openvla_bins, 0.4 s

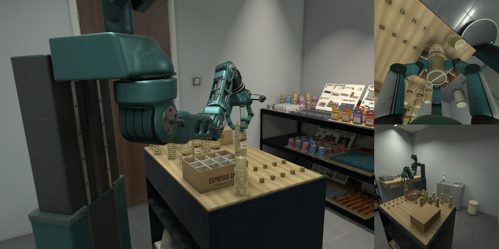R 221 10 1106, 5 97 22, -87 15 -47, 37, tips 0 -26 151, 23 13 152, -24 14 152. Base. Camera 534, -5 -97 -22

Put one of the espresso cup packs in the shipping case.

93 133 145 127 115 124 39 128 128 128 128 128 128 128 128 128 128 128 128
